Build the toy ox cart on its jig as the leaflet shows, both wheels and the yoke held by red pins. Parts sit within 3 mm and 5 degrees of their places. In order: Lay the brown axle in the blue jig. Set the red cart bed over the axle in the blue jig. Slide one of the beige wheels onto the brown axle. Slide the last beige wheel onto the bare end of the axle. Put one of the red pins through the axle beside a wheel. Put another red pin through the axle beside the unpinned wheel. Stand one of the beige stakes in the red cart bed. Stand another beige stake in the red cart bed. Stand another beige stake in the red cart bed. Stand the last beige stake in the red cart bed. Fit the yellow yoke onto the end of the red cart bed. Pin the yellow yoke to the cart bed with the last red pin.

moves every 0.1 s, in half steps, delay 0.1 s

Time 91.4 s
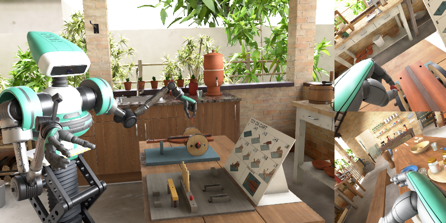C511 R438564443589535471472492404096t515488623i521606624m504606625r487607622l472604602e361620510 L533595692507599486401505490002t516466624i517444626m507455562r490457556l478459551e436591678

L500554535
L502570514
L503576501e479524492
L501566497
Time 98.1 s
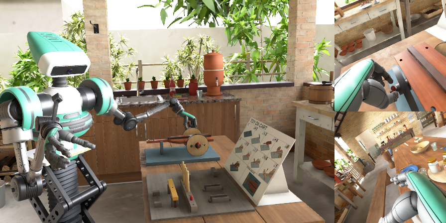C511 R438564443589535471472492404096t515488623i521606624m504606625r487607622l472604602e361620510 L532623698504594465400501491010t515471624i515435625m506457574r490460566l479461559e436596674

L505498502
L505498502
hold
hold
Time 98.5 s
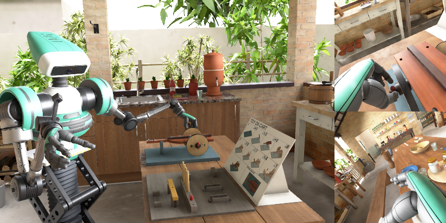C511 R438564443589535471472492404096t515488623i521606624m504606625r487607622l472604602e361620510 L534623698504594465400501491010t515471624i515435625m506457574r490460566l479461559e437595674

hold
hold
L502500499
hold
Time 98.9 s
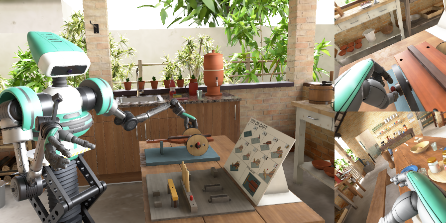C511 R438564443589535471472492404096t515488623i521606624m504606625r487607622l472604602e361620510 L534623698504594465400501491010t515471624i515435625m506457574r490460566l479461559e437595674

hold
hold
hold
hold
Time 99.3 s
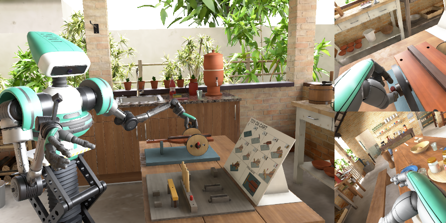C511 R438564443589535471472492404096t515488623i521606624m504606625r487607622l472604602e361620510 L534623698504594465400501491010t515471624i515435625m506457574r490460566l479461559e437595674

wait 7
L496498500
L493494499501500502500
L493482499503500503500
L497468499505500502500
L499464498512500502500
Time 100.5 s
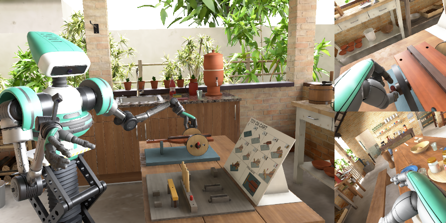C511 R438564443589535471472492404096t515488623i521606624m504606625r487607622l472604602e361620510 L533620698503594467400500491010t515471624i515435625m506457574r490460566l479461559e436595675

L501468497515500500500
L500472496518500501500
L500476496516500502500
L499484498
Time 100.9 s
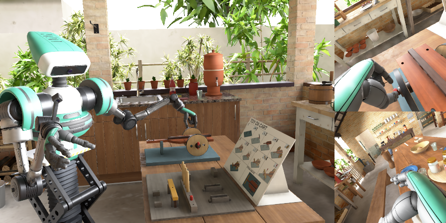C511 R438564443589535471472492404096t515488623i521606624m504606625r487607622l472604602e361620510 L533614698502598478400500491010t515471624i515435625m506457574r490460566l479461559e435594676

L500494500504500500500
hold
hold
hold
L493476499
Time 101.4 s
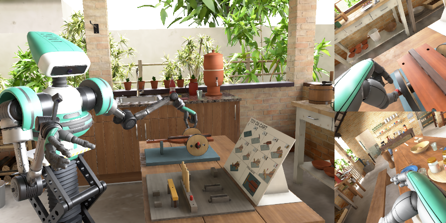C511 R438564443589535471472492404096t515488623i521606624m504606625r487607622l472604602e361620510 L533614698502598480400500491010t515471624i515435625m506457574r490460566l479461559e435594676

L486454497502502499500
L472448490504504498500
L457466477504506498500
L446486451508508499500
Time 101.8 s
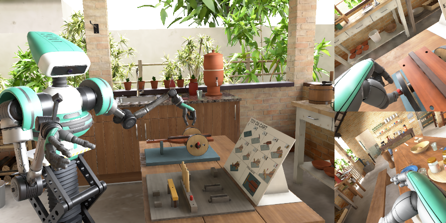C511 R438564443589535471472492404096t515488623i521606624m504606625r487607622l472604602e361620510 L529606697502598482400501493010t515471624i515435625m506457574r490460566l479461559e433595677

L441500425512512497500
L447510403515518495500e437542479
L456514388519522494500
L466514382523526492500
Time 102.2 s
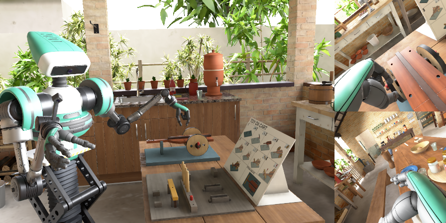C511 R438564443589535471472492404096t515488623i521606624m504606625r487607622l472604602e361619510 L519606682504599491400504502010t515471624i515435625m506457574r490460566l479461559e421603673

L474514379525528492500
L480512378525528492500
L484510378525528492500
L487508379525528492500
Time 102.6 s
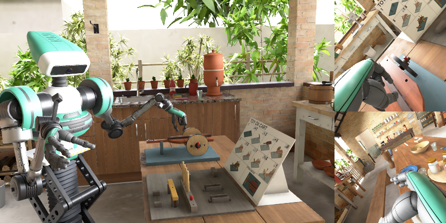C511 R438564443589535471472492404096t515488623i521606624m504606625r487607622l472604602e361619510 L514609658510599508403508521010t515471624i515435625m506457574r490460566l479461559e415606670

L489506378523526492500
L492504377520524491500
L495502378520522491500
L496502380520522491500
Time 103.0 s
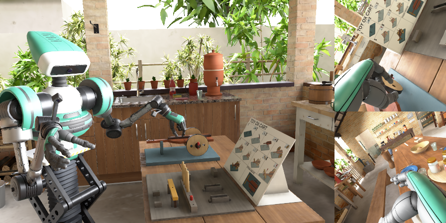C511 R438564443589535471472492404096t515488623i521606624m504606625r487607622l472604602e361619510 L512610635518596521408509539010t515471624i515435625m506457574r490460566l479461559e419605671

L498502379518520492500
L500502380517520493500
L500500380515518495500
L500500380514516496500
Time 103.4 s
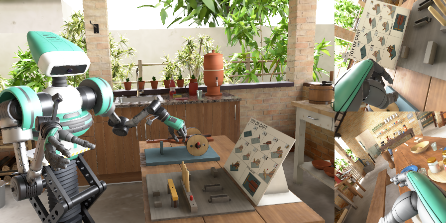C511 R438564443589535471472492404096t515488623i521606624m504606625r487607622l472604602e361619510 L513610611527591531415507552010t515471624i515435625m506457574r490460566l479461559e435602669

L500498380513514494500
L502498379511514495500
L502498379511514495500
L504500378509512496500
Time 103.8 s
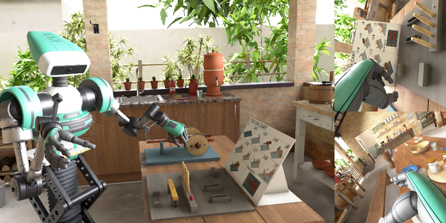C511 R438564443589535471472492404096t515488623i521606624m504606625r487607622l472604602e361619510 L514609587532587537420504560010t515471624i515435625m506457574r490460566l479461559e450602653

L504500378507512497500
L504498378506510498500
L503498381506508498500
L503500381
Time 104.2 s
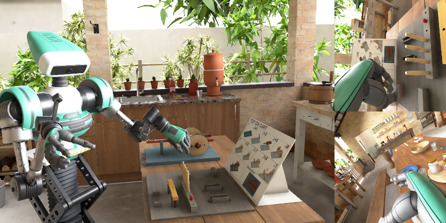C511 R438564443589535471472492404096t515488623i521606624m504606625r487607622l472604602e361619510 L515609563537584540424502565010t515471624i515435625m506457574r490460566l479461559e458603631

L504502383501504497500
L502504394
L502508410
L500512435
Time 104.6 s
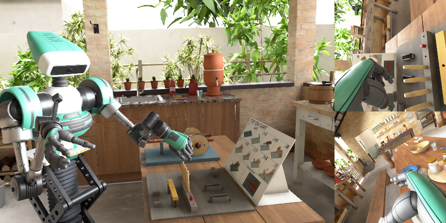C511 R438564443589535471472492404096t515488623i521606624m504606625r487607622l472604602e361619510 L516609541538583541426501567010t515471624i515435625m506457574r490460566l479461559e460601612

L498512455
L499510478
L499504494
hold
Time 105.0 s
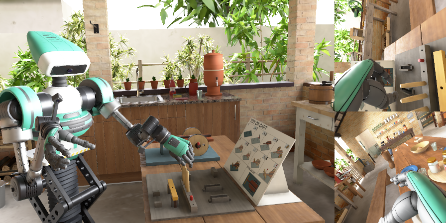C511 R438564443589535471472492404096t515488623i521606624m504606625r487607622l472604602e361619510 L516611533538583540426502567010t515471624i515435625m506457574r490460566l479461559e459600607

hold
hold
L500518500501500502500
L501536502
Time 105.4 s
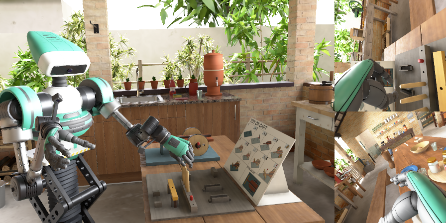C511 R438564443589535471472492404096t515488623i521606624m504606625r487607622l472604602e361619510 L516612533538583540426502567010t515471624i515435625m506457574r490460566l479461559e459600607

L499544503
L499540503
L500526500
L500514500
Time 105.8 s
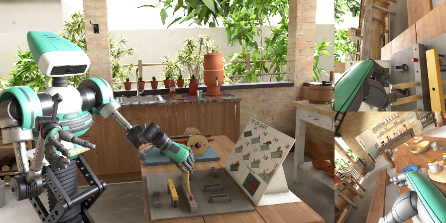C511 R438564443589535471472492404096t515488623i521606624m504606625r487607622l472604602e361619510 L516620533538583540426501567010t515471624i515435625m506457574r490460566l479461559e457603609

hold
hold
Lt500497500i500503500
Lt500495500i500505500
hold
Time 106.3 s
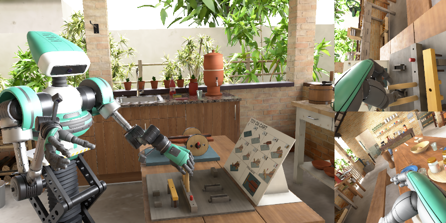C511 R438564443589535471472492404096t515488623i521606624m504606625r487607622l472604602e361619510 L516621533538583540426501567008t515470624i515437625m506457574r490460566l479461559e457603609

Lt500495500i501505500
Lt500496500i501505500
Lt500496500i501505500
Lt500499499i500502499
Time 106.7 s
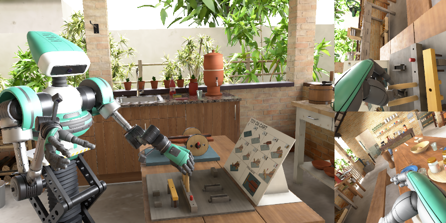C511 R438564443589535471472492404096t515488623i521606624m504606625r487607622l472604602e361619510 L516621533538583540426501567001t515465625i516442626m506457574r490460566l479461559e457603609

Lt500495498i500505498m500500499r500500499l500500499
Lt501491497i501508497m500500497r500500497l500500497
hold
Lm500500497r500500497
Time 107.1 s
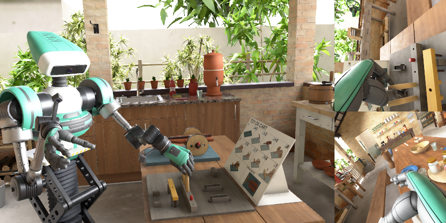C511 R438564443589535471472492404096t515488623i521606624m504606625r487607622l472604602e361619510 L516621533538583540426501567000t515464624i516443625m506456573r490460564l479461558e457603609

Lm500500497r500500497l501499498
Lm500500497l501499498
Lm500500497r500500497l501499498
L500490500m500500497r500500497l500500498
L500474500
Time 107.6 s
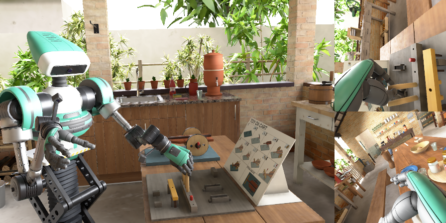C511 R438564443589535471472492404096t515488623i521606624m504606625r487607622l472604602e361619510 L516621533538583540426501567000t515464624i516443625m506456568r490460560l479460554e457603609

L503460503m500500497r500499497l500500498
L508454508
L522452521m500500497l500499498e524482509
L541450539
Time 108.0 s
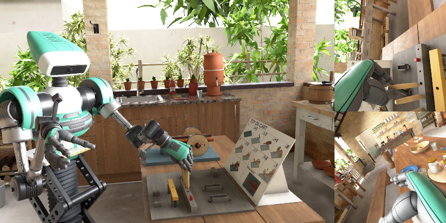C511 R438564443589535471472492404096t515488623i521606624m504606625r487607622l472604602e361619510 L517613534538584540426501567000t515464624i516443625m506456565r490459557l479460552e460600608

L556450563m500499498r500499499
L562448578
L558452588
L554456594500498500500
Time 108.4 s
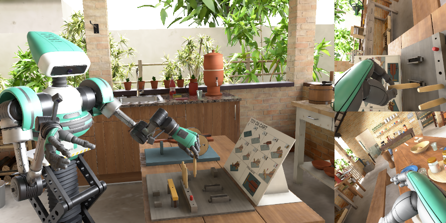C511 R438564443589535471472492404096t515488623i521606624m504606625r487607622l472604602e361620510 L528603547538583540426501567000t515464624i516443625m506455563r490458556l478459551e465597617

L547460599
L543464604500496500500
L537466606
L532470608
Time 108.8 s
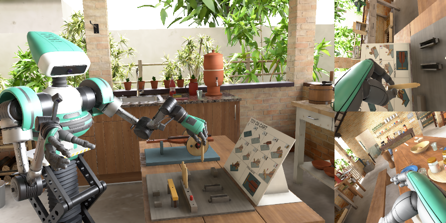C511 R438564443589535471472492404096t515488623i521606624m504606625r487607622l472604602e361620510 L537595567537584540425502566000t515464624i516443625m506455563r490458556l478459551e466595631

L528470610501498502500
L524474612501496502500
L520476611
L516480613
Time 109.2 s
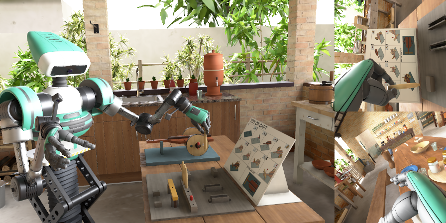C511 R438564443589535471472492404096t515488623i521606624m504606625r487607622l472604602e361620510 L542590589536584541424501565000t515464624i516443625m506455563r490458556l478459551e464592646

L513480614502498499500
L511484617502496499500
L509486616500496500500
L509488616
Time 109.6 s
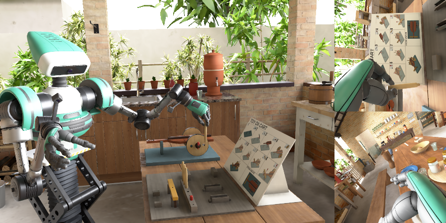C511 R438564443589535471472492404096t515488623i521606624m504606625r487607622l472604602e361620510 L544587612536583542423501564000t515464624i516443625m506455563r490458556l478459551e458589660

L506490615500498500500
L506494615
L504498616500496500500
L506498615
